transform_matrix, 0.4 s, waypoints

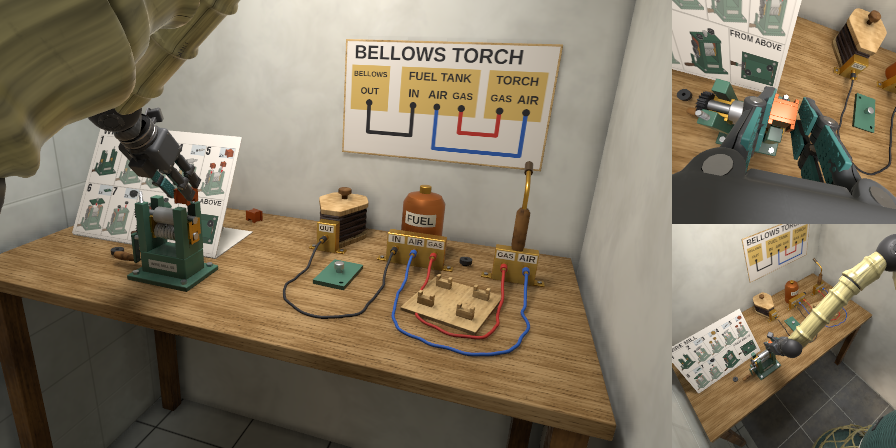R 758 22 212, 67 -5 -74, -8 -100 0, 31. Base. Camera -70 -508 474, 91 23 -34, 26 -97 3
matrix: 0.735 -0.079 0.674 0.758 -0.060 -0.997 -0.052 0.022 0.676 -0.003 -0.737 0.212; gripper: 0.031
base: 0.000 0.000 0.000

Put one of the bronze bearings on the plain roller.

matrix: 0.727 -0.079 0.683 0.758 -0.061 -0.997 -0.051 0.022 0.684 -0.004 -0.729 0.205; gripper: 0.022
